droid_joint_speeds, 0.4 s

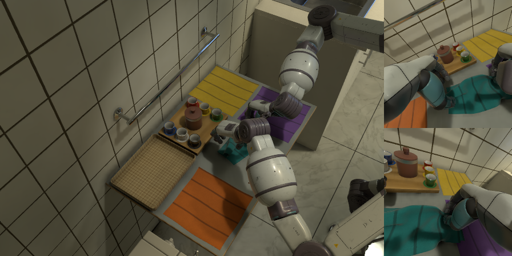R joints 102 33 -101 118 -144 100 -42, 650 -50 28, 15 13 -98, 70 -72 1, 1, tips 23 50 151, 30 70 153, 6 73 153. L joints 67 43 -46 115 44 -74 43, 703 112 85, -5 -16 -99, -97 24 1, 54, tips 21 -21 153, 30 -96 155, 6 -96 154. Torso joints 445. Base. Camera 507 987 1278, 24 -58 -78, -94 -35 -2

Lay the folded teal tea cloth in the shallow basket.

[0.04, 0.03, -0.03, 0.02, 0.00, -0.07, -0.14, 1.00, 0.000, 0.003, -0.001, 0.000, 0.000, 0.000, 0.000, 0.000, 0.000, 0.00, 0.00, 0.00, 0.00, 0.00, 0.00, 0.00, 0.54, 0.000, 0.000, 0.000, 0.000, 0.000, 0.000, 0.000, 0.000, 0.000, 0.000, 0.000, 0.000, 0.000]
